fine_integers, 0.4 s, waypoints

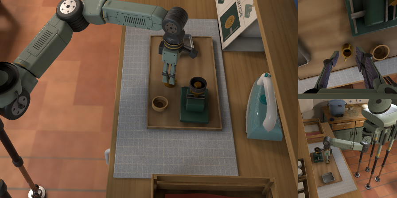R 794 19 66, 1 -1 -100, -56 -83 0, 49. Base. Camera 461 -837 1101, 17 58 -79, 96 -26 1
79363,1867,6607,29992,-9119,154,4905,0,0,0

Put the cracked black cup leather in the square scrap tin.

80286,-2681,15307,30272,-6755,5841,7400,-9,-9,-1
